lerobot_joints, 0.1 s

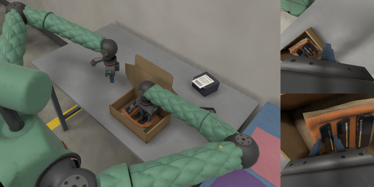R joints 90 32 -101 119 84 -80 86, 619 -10 40, 0 0 -100, -1 100 0, 41. L joints 114 56 -113 129 98 -80 25, 591 223 176, 0 0 -100, 71 70 0, 0. Torso joints 622. Base. Camera 14 -551 1052, 50 49 -72, 70 -71 1
{"right_j1.pos": 90.0, "right_j2.pos": 32.3, "right_j3.pos": -101.4, "right_j4.pos": 118.7, "right_j5.pos": 84.2, "right_j6.pos": -79.9, "right_j7.pos": 86.4, "right_grip.pos": 37, "left_j1.pos": 114.2, "left_j2.pos": 56.0, "left_j3.pos": -112.9, "left_j4.pos": 129.5, "left_j5.pos": 98.3, "left_j6.pos": -79.5, "left_j7.pos": 24.6, "left_grip.pos": 0, "t1.pos": 621.6, "forward.pos": 0.0, "left.pos": 0.0, "turn_left.pos": 0.0}

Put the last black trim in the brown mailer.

{"right_j1.pos": 91.9, "right_j2.pos": 32.4, "right_j3.pos": -101.0, "right_j4.pos": 119.3, "right_j5.pos": 86.2, "right_j6.pos": -80.3, "right_j7.pos": 86.5, "right_grip.pos": 37, "left_j1.pos": 114.2, "left_j2.pos": 56.0, "left_j3.pos": -112.9, "left_j4.pos": 129.5, "left_j5.pos": 98.3, "left_j6.pos": -79.6, "left_j7.pos": 24.6, "left_grip.pos": 1, "t1.pos": 621.3, "forward.pos": 0.0, "left.pos": -0.2, "turn_left.pos": 0.0}
